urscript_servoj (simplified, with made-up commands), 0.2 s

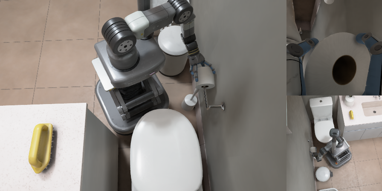R joints -93 86 79 101 -57 -58, 185 387 60, 82 3 -57, 41 66 63, 96, tips 0 -44 125, 55 0 123, 0 66 122, -89 0 113. Torso joints 49. Camera 494 -111 1096, -32 13 -94, 45 89 -3
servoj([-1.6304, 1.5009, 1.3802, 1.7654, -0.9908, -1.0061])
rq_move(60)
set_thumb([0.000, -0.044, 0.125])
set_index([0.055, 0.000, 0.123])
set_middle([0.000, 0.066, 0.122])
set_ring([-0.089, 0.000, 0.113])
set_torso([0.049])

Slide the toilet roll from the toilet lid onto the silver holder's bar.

servoj([-1.6135, 1.5443, 1.3551, 1.7211, -1.0368, -0.9790])
rq_move(90)
set_thumb([0.000, -0.029, 0.123])
set_index([0.056, 0.000, 0.123])
set_middle([0.000, 0.050, 0.125])
set_ring([-0.089, 0.000, 0.114])
